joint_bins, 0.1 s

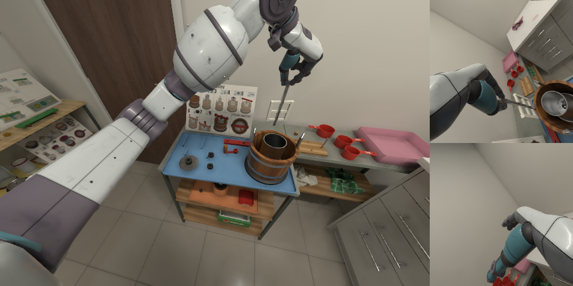R joints 15 36 70 137 56 -62 73, 459 -625 472, 94 30 -19, 34 -89 30, 119, tips 21 -14 152, 30 130 154, 6 130 155. L joints 103 13 -47 98 63 -85 -19, 751 -148 417, 44 -1 -90, -15 99 -9, 0, tips 22 -46 154, 25 -71 155, 9 -56 79. Torso joints 430. Base. Head 10 43. Camera 221 14 589, 72 12 -68, 17 -99 0

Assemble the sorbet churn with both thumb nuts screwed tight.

128 128 128 128 128 128 128 255 128 128 128 128 128 128 128 128 128 125 128 128 132 130 129 126 0 128 128 128 128 128 128 128 128 128 128 128 128 128 128 128
